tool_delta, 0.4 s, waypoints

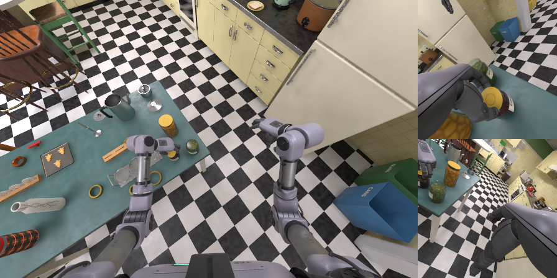R 241 602 252, 0 100 0, -53 0 85, 96, tips 15 -12 123, 26 105 124, 5 106 125, -16 106 122, -40 102 103. L -219 787 227, 0 100 1, -96 0 -26, 44, tips 16 -18 124, 23 -78 125, 5 -77 125, -11 -41 62, -27 -38 56. Base. Camera 888, 0 93 37, 100 0 0

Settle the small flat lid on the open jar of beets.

R500500500t500500500i500500500 L500501483499500501520t499510500i501492500m500490500r500501503l500500501 B500500500
